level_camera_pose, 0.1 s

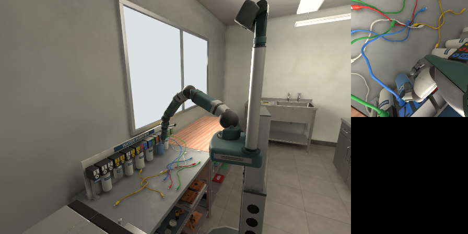R -115 580 1439, 4 69 72, -36 68 -64, 17, tips 17 25 106, 17 69 107, 6 44 74. Base. Camera 768, -1 25 97, 100 4 0
R471645610504569572464568436017t500500500i500500500m500500500 B500500500

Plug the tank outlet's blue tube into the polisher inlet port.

R474650596509570571445563445016
